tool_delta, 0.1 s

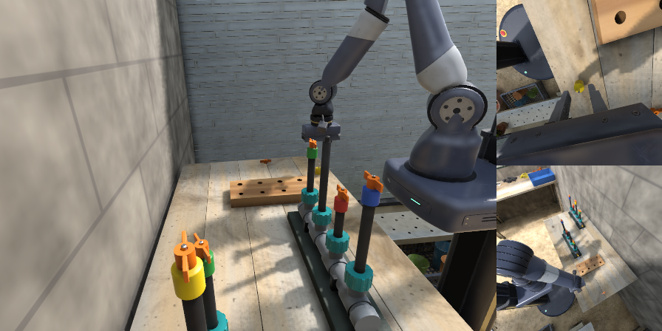R 221 352 849, 1 100 0, -100 1 -9, 36. Base. Camera 401, -1 39 92, 100 4 0

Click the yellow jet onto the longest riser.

R500499524500500500500
